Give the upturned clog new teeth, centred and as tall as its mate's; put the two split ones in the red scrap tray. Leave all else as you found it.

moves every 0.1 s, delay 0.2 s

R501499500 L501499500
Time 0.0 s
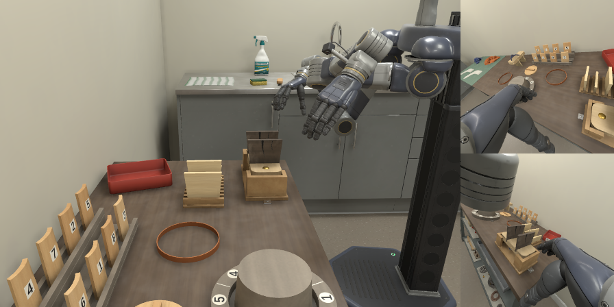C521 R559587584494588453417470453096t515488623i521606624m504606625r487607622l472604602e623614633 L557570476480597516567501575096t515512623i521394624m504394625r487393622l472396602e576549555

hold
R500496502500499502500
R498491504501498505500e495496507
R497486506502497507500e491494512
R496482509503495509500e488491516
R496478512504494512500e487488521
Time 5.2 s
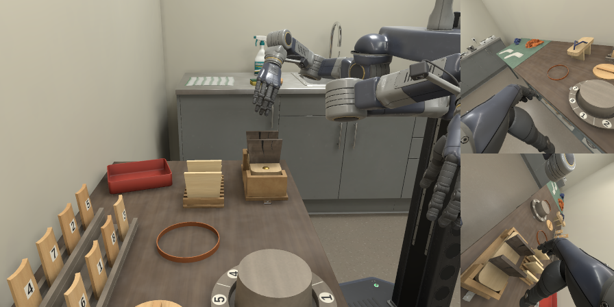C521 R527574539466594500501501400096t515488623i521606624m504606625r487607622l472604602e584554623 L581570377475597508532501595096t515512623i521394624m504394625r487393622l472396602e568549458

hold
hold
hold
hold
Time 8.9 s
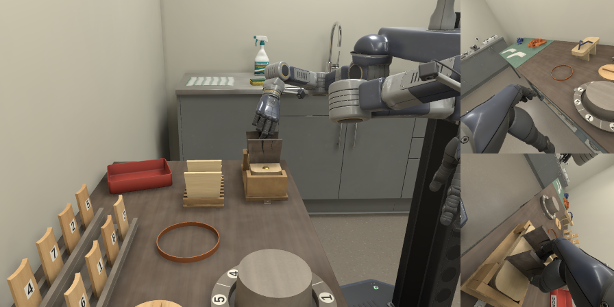C521 R527600542466594500502500400019t515530625i524564625m506564625r490540566l479539560e592570622 L581570376475597507531501595096t515512623i521394624m504394625r487393622l472396602e568549456

Rt500505500i500494500m500495500
Rt500505500i500494500m500495500
Rt500500499i500499499m500495500
Rt500503499i499497499m500499500
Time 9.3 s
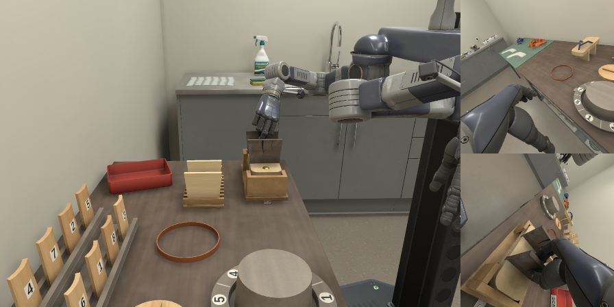C521 R527600542466594499502500400008t515535625i524558626m506558625r490540566l479539560e592570622 L581570376475597507531501595096t515512623i521394624m504394625r487393622l472396602e568549456

Rt501510497i499494498m500498498r500500499l500500499
Rt501516495i499492497m500496497r500500497l500500497
Rt501517494i498491497m500494497l501500497
Rr500500497
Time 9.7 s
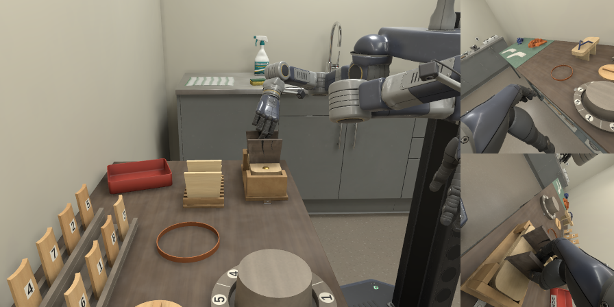C521 R527600542466594499502500400006t515536625i524557626m506557625r490540566l479539559e592570622 L581570376475597507531501595096t515512623i521394624m504394625r487393622l472396602e568549456

R501497500t501515495r500500497l501501498
R501494500l500500498
R501491500r500500497l500500498
R502489499r500500497l500500498
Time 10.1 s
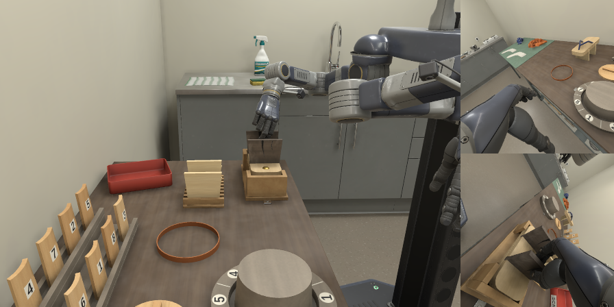C521 R527599542466594499502500400005t515537624i524557626m507557625r490540562l479540556e592570622 L581570376475597507531501595096t515512623i521394624m504394625r487393622l472396602e568549456

R502489499
R501490500r500501497l500501498
R501492500
R501495500
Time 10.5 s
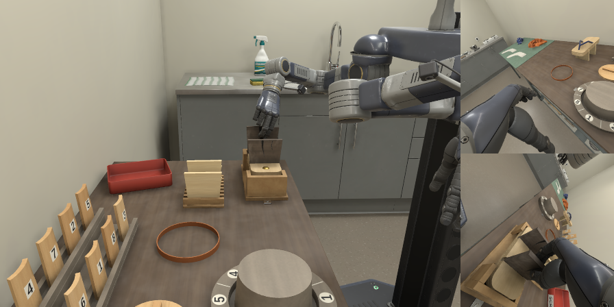C521 R527595542466594499502500400005t515537624i524556626m507557625r490540559l479540554e591568623 L581570376475597507531501595096t515512623i521394624m504394625r487393622l472396602e568549456

Rt502515495r500501499l500501498
R501499500
hold
Rr500502499
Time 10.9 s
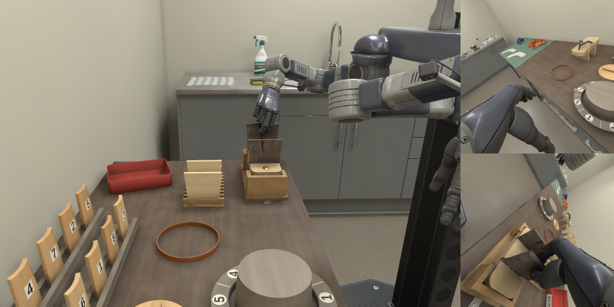C521 R527594542466594499502500400005t515537624i524556626m507557625r490541556l478542551e590567623 L581570376475597507531501595096t515512623i521394624m504394625r487393622l472396602e568549456

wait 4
R501499500
hold
hold
R501493500
R498487500500501500500
R483489498498506501500e489492498
R467495496496511503500e485496495
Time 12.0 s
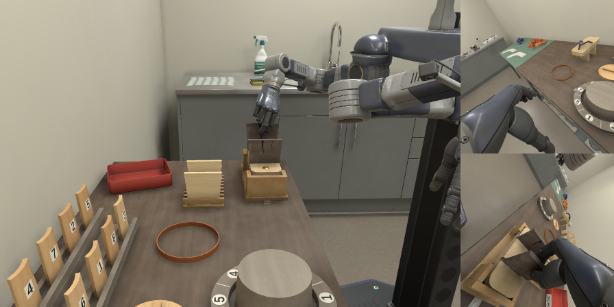C521 R527592542466594500502500400005t515537624i524556626m507557625r490543556l478542551e590566623 L581570376475597507531501595096t515512623i521394624m504394625r487393622l472396602e568549456

R456501496495514504500e482502492
R451504495494515504500e479505489
R449505495493516504500e479506488
R449506495493517504500e479506487
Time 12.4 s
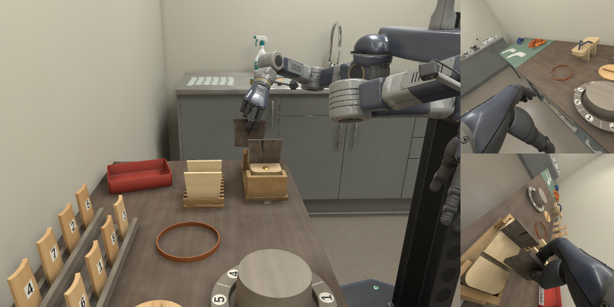C521 R511591541462593500485494401005t515537624i524556626m507557625r490543556l478542551e582566619 L581570376475597507531501595096t515512623i521394624m504394625r487393622l472396602e568549456

R450505495494517505500e477504485
R450505495494517505500e478506484
R451505495494517505500e478507482
R451505495494517505500e477505480
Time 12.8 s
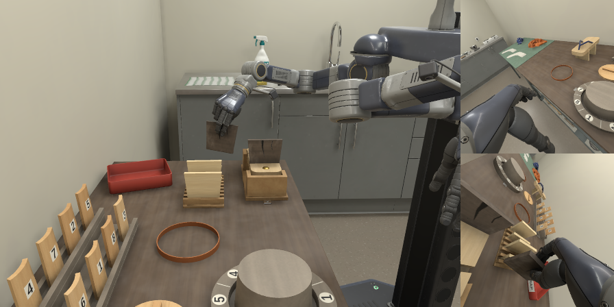C521 R488593539457590501461483409005t515537624i524556626m507557625r490543556l478542551e572568613 L581570376475597507531501595096t515512623i521394624m504394625r487393622l472396602e568549456

R450505494494517505500e476505477
R450505494493517505500e475506473
R450505495493517505500e475506470
R450505495494517505500e475506466
